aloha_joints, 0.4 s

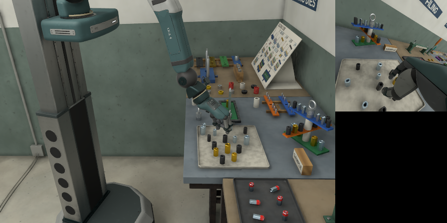R joints 8 78 86 -24 24, 661 -55 70, 12 23 -96, 89 -46 0, 16, tips 15 25 124, 15 69 125, 6 43 74. Torso joints 932. Base. Camera 844 -1046 662, -33 82 -46, 93 35 -4
[0.138, 1.366, 1.501, -0.420, 0.427, 0.17, 0.015, 0.025, 0.124, 0.015, 0.069, 0.125, 0.006, 0.043, 0.074, 0.932, 0.000, 0.000, 0.000]

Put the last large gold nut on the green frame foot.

[0.232, 1.425, 1.372, -0.364, 0.490, 0.17, 0.015, 0.024, 0.124, 0.015, 0.069, 0.125, 0.006, 0.044, 0.074, 0.932, 0.000, 0.000, 0.000]
